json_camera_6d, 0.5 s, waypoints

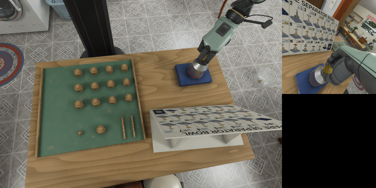R 284 -158 659, -6 36 93, -72 63 -28, 27, tips 19 33 149, 31 78 150, 8 80 150, -13 52 67. Base. Camera 707, 6 -35 -94
{"arm": {"position": [0.284, -0.158, 0.659], "rotation": [0.693, 0.686, -0.220, -0.719, 0.634, -0.284], "gripper": 0.027, "thumb": [0.019, 0.033, 0.149], "index": [0.031, 0.078, 0.150], "middle": [0.008, 0.080, 0.150], "ring": [-0.013, 0.052, 0.067]}, "base": [0.000, 0.000, 0.000]}

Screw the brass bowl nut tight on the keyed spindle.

{"arm": {"position": [0.285, -0.158, 0.659], "rotation": [0.817, 0.556, -0.155, -0.574, 0.754, -0.321], "gripper": 0.030, "thumb": [0.019, 0.032, 0.149], "index": [0.031, 0.080, 0.150], "middle": [0.008, 0.081, 0.150], "ring": [-0.013, 0.052, 0.067]}, "base": [0.000, 0.000, 0.000]}
